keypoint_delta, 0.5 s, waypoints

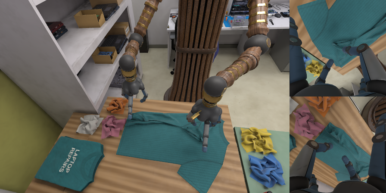R -135 700 603, 0 100 0, 98 0 -19, 50, tips 0 -35 179, 144 0 160, 0 35 179, -145 0 159. L 226 710 407, -1 100 0, -98 0 19, 50, tips 0 34 179, 146 0 158, 0 -35 179, -146 0 157. Base. Camera 1699, -8 74 66, 99 11 0

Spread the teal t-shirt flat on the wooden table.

R500501500358499528643500473t500428501i467500519m500574500r535500520 L500500500495500501504500499t500500500i499500500m500500500r500500500
